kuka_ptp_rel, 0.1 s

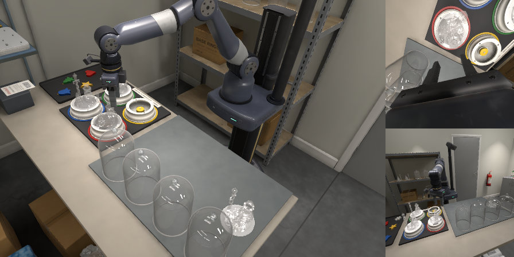R joints 17 48 52 0 80 27, 612 -166 181, 0 0 -100, -69 -72 0, 52. Torso joints 518. Base. Camera 1031 569 763, -58 -49 -65, -69 72 8

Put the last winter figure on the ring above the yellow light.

PTP_REL {A1 -2.63, A2 -1.68, A3 2.33, A4 -0.02, A5 -0.67, A6 1.87}
